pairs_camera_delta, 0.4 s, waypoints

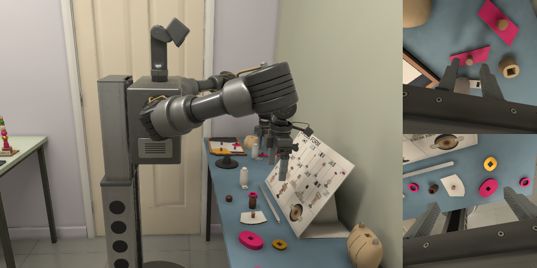R 242 112 960, -2 95 30, 5 30 -95, 110. L 351 77 1695, -2 95 30, 67 24 -71, 36. Base. Camera 627, 2 -95 -30

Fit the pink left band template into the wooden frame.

R: position x=+0 y=+0 z=+0 | L: position x=-2 y=+20 z=+6 rotation rx=+0.0 ry=+0.1 rz=+0.0 grip=-9 | base forward=+0 left=+0 turn_left=+0.0
